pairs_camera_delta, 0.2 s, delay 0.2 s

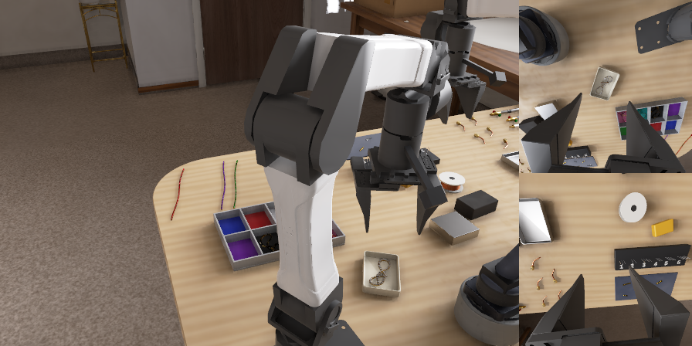R 456 -130 1051, -2 88 48, -89 20 -40, 75. L 204 80 695, 1 84 54, -100 -3 7, 75. Camera 564, -1 -85 -52

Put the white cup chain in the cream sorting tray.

done
